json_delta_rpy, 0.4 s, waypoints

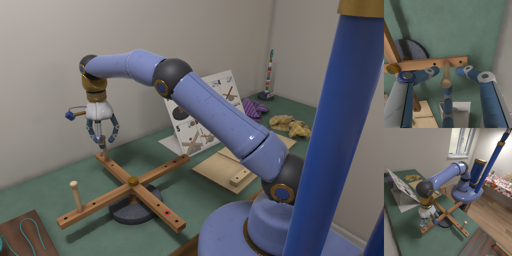R 642 169 987, -3 3 -100, 83 -55 -4, 36, tips 0 -28 146, 22 13 146, -21 12 146. Base. Camera -169 472 1471, 67 -58 -47, -65 -76 1

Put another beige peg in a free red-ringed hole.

{"arm": {"position": {"x": -4.5, "y": -6.4, "z": 54.2}, "rotation": {"roll": 0.2, "pitch": -0.8, "yaw": 0.3}, "grip": 0.27, "thumb": {"thumb_x": 0.0, "thumb_y": -0.4, "thumb_z": 0.5}, "index": {"index_x": 1.2, "index_y": 0.7, "index_z": 0.9}, "middle": {"middle_x": -3.2, "middle_y": 1.3, "middle_z": 0.3}}}
